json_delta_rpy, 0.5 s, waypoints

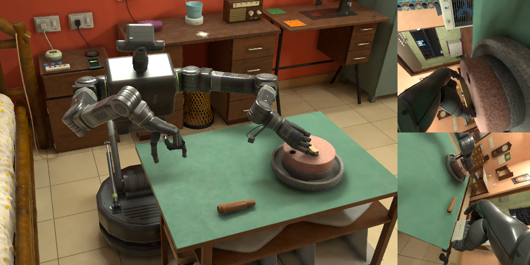R 700 3 208, 40 6 -91, 1 100 7, 50, tips 15 2 124, 15 91 125, 6 43 74, -10 40 66, -21 39 60. L 630 529 108, -5 84 -53, -100 -7 -1, 58, tips 15 2 125, 15 -96 126, 6 -45 62, -10 -43 56, -22 -41 51. Base. Camera 1771 -213 1015, -80 23 -55, 26 96 2

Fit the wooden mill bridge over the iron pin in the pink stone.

{"right": {"position": {"x": -0.3, "y": 0.1, "z": 0.3}, "thumb": {"thumb_x": 0.0, "thumb_y": 0.7, "thumb_z": 0.7}, "index": {"index_x": 0.4, "index_y": -0.6, "index_z": -0.4}, "middle": {"middle_x": 0.2, "middle_y": -0.1, "middle_z": -0.1}, "ring": {"ring_x": -0.1, "ring_y": -0.1, "ring_z": -0.4}, "little": {"little_x": 0.3, "little_y": 0.0, "little_z": 0.0}}, "left": {"position": {"x": -0.1, "y": -0.2, "z": 0.1}, "rotation": {"roll": 0.0, "pitch": -0.1, "yaw": 0.1}, "grip": 0.67, "thumb": {"thumb_x": 0.1, "thumb_y": 5.6, "thumb_z": -0.8}, "index": {"index_x": 0.1, "index_y": -5.8, "index_z": -0.8}, "middle": {"middle_x": 0.0, "middle_y": 0.5, "middle_z": 2.0}, "ring": {"ring_x": -0.1, "ring_y": 0.9, "ring_z": 1.4}, "little": {"little_x": 0.7, "little_y": 0.9, "little_z": 0.6}}}
